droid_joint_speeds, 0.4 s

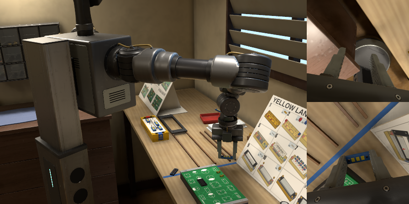R joints 95 75 -119 127 -69 -14 -75, 334 -451 825, 1 0 -100, 55 -84 0, 43. L joints 102 48 -118 136 -71 -8 8, 369 303 881, 0 0 -100, 21 -98 0, 47. Torso joints 717. Base. Camera -565 -1069 1415, 62 71 -32, 74 -67 -6

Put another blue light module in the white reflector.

[0.12, -0.58, 0.08, 0.30, -0.12, 0.11, 1.31, 0.70, -0.01, 0.00, 0.00, 0.00, 0.00, -0.01, -0.01, 0.57, 0.002, 0.000, 0.000, 0.000]
